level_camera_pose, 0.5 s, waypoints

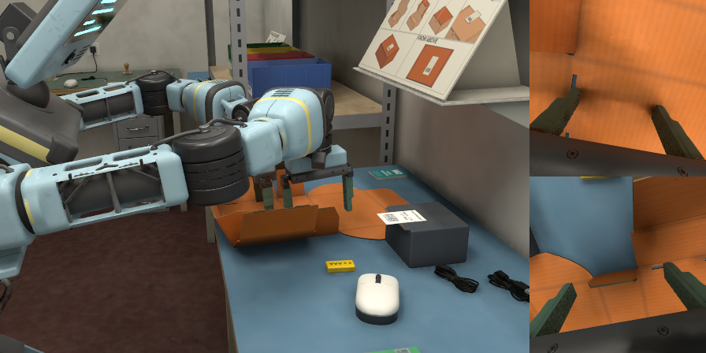R 97 410 982, 8 100 3, -97 8 -23, 109. L -14 459 1142, 9 100 2, 22 0 -97, 89. Base. Camera 474, -1 32 95, 100 3 0
R524603496508600503403508477109 L497615535509600502522500403089 B500500500

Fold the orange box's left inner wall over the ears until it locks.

R520605495498600501403499476109 L497618535508600501522499403090
